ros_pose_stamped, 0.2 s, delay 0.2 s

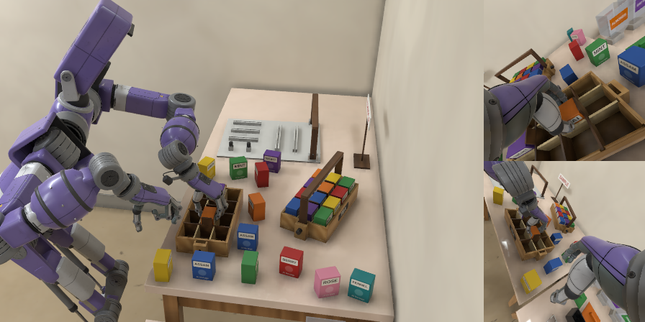R 340 -361 221, 0 0 -100, 92 39 0, 75, tips 15 2 124, 24 91 125, 7 92 125, -10 41 66. L 468 -140 74, 0 0 -100, -98 20 0, 34, tips 15 -20 124, 24 -69 126, 6 -69 125, -10 -43 56. Base. Camera 521 -1425 1064, 3 85 -53, 100 -4 0
right_pose: {position: {x: 0.3395, y: -0.3614, z: 0.2214}, orientation: {x: 0.552, y: 0.834, z: 0.002, w: 0.000}}
right_gripper: {position: 0.0745}
right_thumb: {thumb_x: 0.0148, thumb_y: 0.0019, thumb_z: 0.1243}
right_index: {index_x: 0.0235, index_y: 0.0913, index_z: 0.1253}
right_middle: {middle_x: 0.0065, middle_y: 0.0915, middle_z: 0.1255}
right_ring: {ring_x: -0.0102, ring_y: 0.0406, ring_z: 0.0657}
left_pose: {position: {x: 0.4676, y: -0.1404, z: 0.0736}, orientation: {x: -0.633, y: 0.774, z: 0.000, w: 0.002}}
left_gripper: {position: 0.0341}
left_thumb: {thumb_x: 0.0154, thumb_y: -0.0200, thumb_z: 0.1242}
left_index: {index_x: 0.0235, index_y: -0.0692, index_z: 0.1255}
left_middle: {middle_x: 0.0061, middle_y: -0.0691, middle_z: 0.1252}
left_ring: {ring_x: -0.0100, ring_y: -0.0429, ring_z: 0.0558}
base: {forward: 0.0000, left: 0.0000, turn_left: 0.000}

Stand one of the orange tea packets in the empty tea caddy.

right_pose: {position: {x: 0.3393, y: -0.3615, z: 0.2213}, orientation: {x: 0.552, y: 0.834, z: 0.002, w: 0.000}}
right_gripper: {position: 0.0747}
right_thumb: {thumb_x: 0.0149, thumb_y: 0.0013, thumb_z: 0.1242}
right_index: {index_x: 0.0235, index_y: 0.0914, index_z: 0.1253}
right_middle: {middle_x: 0.0065, middle_y: 0.0917, middle_z: 0.1255}
right_ring: {ring_x: -0.0102, ring_y: 0.0406, ring_z: 0.0658}
left_pose: {position: {x: 0.4672, y: -0.1403, z: 0.0733}, orientation: {x: -0.633, y: 0.775, z: 0.000, w: 0.002}}
left_gripper: {position: 0.0385}
left_thumb: {thumb_x: 0.0154, thumb_y: -0.0174, thumb_z: 0.1244}
left_index: {index_x: 0.0238, index_y: -0.0717, index_z: 0.1257}
left_middle: {middle_x: 0.0062, middle_y: -0.0717, middle_z: 0.1255}
left_ring: {ring_x: -0.0099, ring_y: -0.0429, ring_z: 0.0557}
base: {forward: -0.0001, left: 0.0001, turn_left: 0.000}
